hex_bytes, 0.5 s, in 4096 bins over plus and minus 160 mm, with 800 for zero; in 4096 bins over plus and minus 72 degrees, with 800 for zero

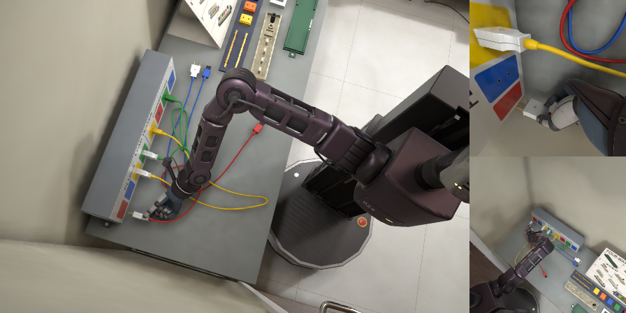R -180 1047 117, -75 -5 -66, -1 100 -5, 6, tips 14 27 104, 13 52 105, 6 38 52, -9 37 46, -19 35 43. Base. Camera 1915, 6 96 27, 100 -6 0

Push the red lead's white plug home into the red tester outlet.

88B7EA8307FD83A81FFFF7F0800802800800800800800800800800800800800800800800800
